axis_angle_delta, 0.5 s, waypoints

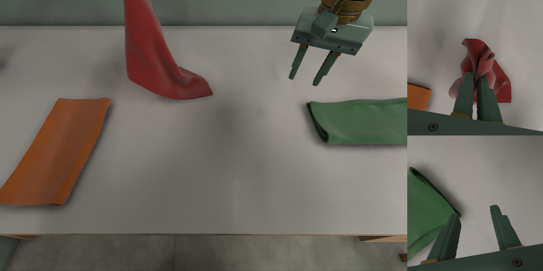R 579 -224 910, -1 0 -100, 45 89 0, 40. L 694 150 1071, 39 4 -92, 9 -100 0, 7. Base. Head 0 54. Camera 234 0 1164, 58 0 -81, 0 -100 0

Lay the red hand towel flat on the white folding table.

right position: 4.0 11.8 -0.8; rotation: -0.01 0.00 -1.00 32.0
left position: 0.0 0.0 0.0; rotation: -0.03 0.10 0.99 0.1; gripper: 0.4
base: 0.0 0.0 0.0
head: 0.0 0.1
